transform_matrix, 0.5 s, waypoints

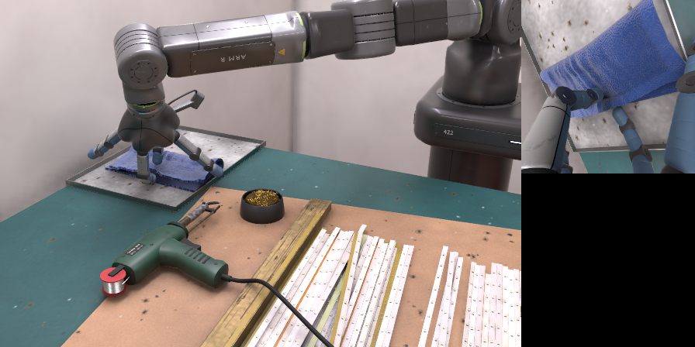R 486 -468 26, -36 -25 -90, 87 26 -42, 24, tips 0 -20 146, 115 0 129, 0 20 146, -110 0 133. Camera 1301 165 472, -81 -42 -41, -46 89 -1
matrix: -0.339 0.870 -0.359 0.486 0.933 0.262 -0.248 -0.468 -0.122 -0.419 -0.900 0.026; gripper: 0.024; thumb: 0.000 -0.020 0.146; index: 0.115 0.000 0.129; middle: 0.000 0.020 0.146; ring: -0.110 0.000 0.133

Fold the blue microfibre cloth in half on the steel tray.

gripper: 0.010; thumb: 0.000 -0.012 0.146; middle: 0.000 0.013 0.146; ring: -0.115 0.000 0.129
